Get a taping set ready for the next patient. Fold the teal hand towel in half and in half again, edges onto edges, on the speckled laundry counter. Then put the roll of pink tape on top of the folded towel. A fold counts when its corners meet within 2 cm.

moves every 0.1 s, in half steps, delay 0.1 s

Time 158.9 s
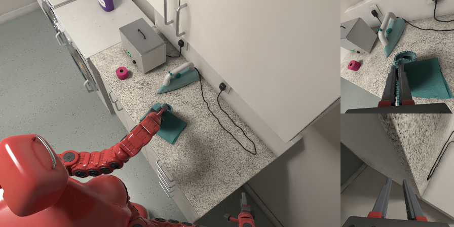C562 R594825306520566572505426567027e531786257 L489778407518566573579534449004e442759335

L497498498
hold
L496494499498498499500
L494490501
L492484502494498498500
L489478502492498497500
L487474506492496497500
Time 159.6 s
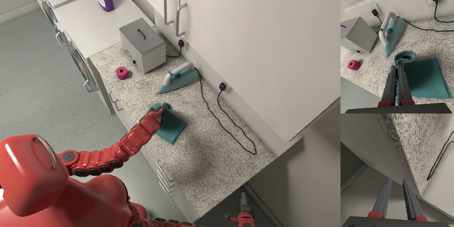C562 R594825306520566572505426567027e531786257 L489777407518567572580533450004e442758336

L487472506492494497500
L487474506491494496500e493466529
L488474504491496496500e491466528
L489480505e491474525
L492488502497498498500
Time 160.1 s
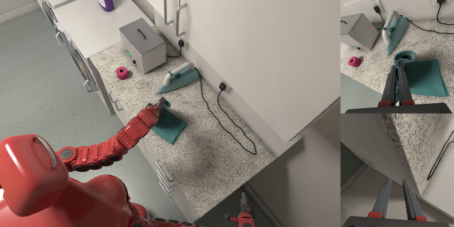C562 R594825306520566572505426567027e531786257 L487772409517572568582528451004e440751342

hold
hold
hold
hold
hold
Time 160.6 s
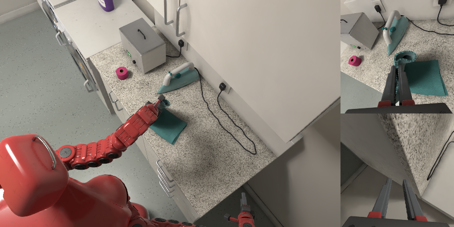C562 R594825306520566572505426567027e531786257 L486771410517572567583527451004e440749343

hold
hold
hold
hold
hold
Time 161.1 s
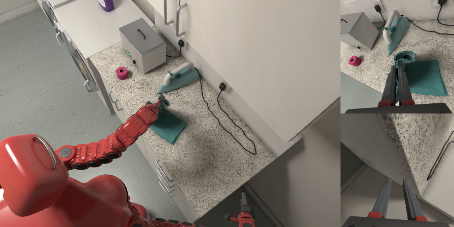C562 R594825306520566572505426567027e531786257 L486771410517572567583527451004e440749343

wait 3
L505494503497500501500
L512494510494500501500
L516494515493500503500e505462537
L516494515494500501500e500460533
L513492516494500501500
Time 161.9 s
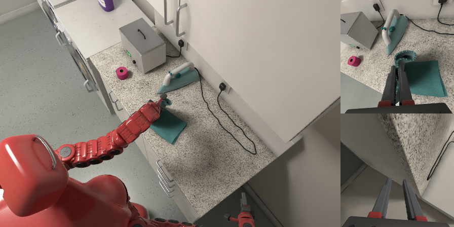C562 R594825306520566572505426567027e531786257 L488770411515574565582527450004e441745347

L513494513493502500500
L509492508
L503496502
hold
hold
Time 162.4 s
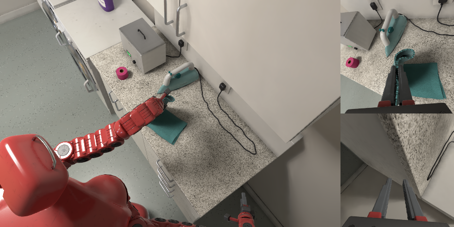C562 R594825306520566572505426567027e531786257 L491770414514577562582526449004e441739352

hold
hold
hold
hold
hold
